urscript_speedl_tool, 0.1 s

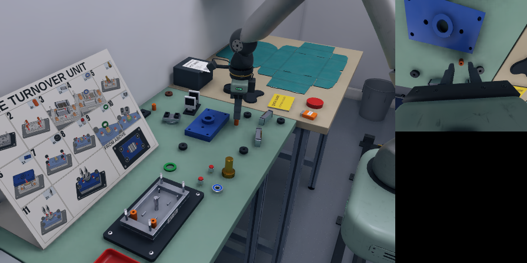R 130 560 978, 0 100 0, 15 0 99, 33. Base. Camera 1467, 1 54 84, 100 -1 0

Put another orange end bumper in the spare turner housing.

speedl(in_tool([0.000, 0.001, 0.025, 0.00, 0.00, 0.00]), a=5)
rq_move(178)
set_base([0.000, 0.000, 0.00])
